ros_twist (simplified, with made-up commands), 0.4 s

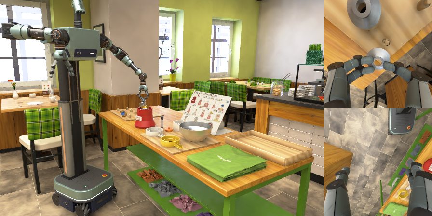R 390 -430 440, 0 0 -100, 0 100 0, 126, tips 0 -75 146, 12 74 147, -12 74 147. L 220 640 109, 0 1 -100, -97 -22 0, 17, tips 0 18 130, 12 -16 131, -12 -14 130. Base. Camera 1737 -1405 562, -52 83 -21, 85 53 0

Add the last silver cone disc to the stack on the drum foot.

right_twist: {linear: {x: 0.002, y: 0.000, z: -0.001}, angular: {x: 0.00, y: 0.00, z: 0.00}}
right_gripper: {position: 0.126}
right_thumb: {thumb_x: 0.000, thumb_y: 0.000, thumb_z: 0.000}
right_index: {index_x: 0.000, index_y: 0.000, index_z: 0.000}
right_middle: {middle_x: 0.000, middle_y: 0.000, middle_z: 0.000}
left_twist: {linear: {x: 0.106, y: -0.142, z: 0.093}, angular: {x: -0.01, y: 0.01, z: 0.00}}
left_gripper: {position: 0.002}
left_thumb: {thumb_x: 0.000, thumb_y: -0.005, thumb_z: -0.004}
left_index: {index_x: 0.000, index_y: 0.005, index_z: -0.004}
left_middle: {middle_x: 0.000, middle_y: 0.003, middle_z: -0.002}
cmd_vel: {linear: {x: 0.000, y: 0.000}, angular: {z: 0.000}}
